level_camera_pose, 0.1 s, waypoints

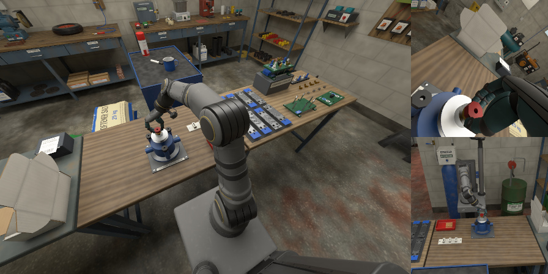R -226 476 429, 1 100 0, -97 1 -22, 23, tips 12 19 104, 20 55 105, 5 55 105. Base. Camera 659, 0 78 63, 100 0 0
R443619357501600500403501478023t500500500i500500500m500500500 B500500500

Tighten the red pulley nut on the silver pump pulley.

R444619357500600500408500539009t502516496i499494499m500493497 B500499500
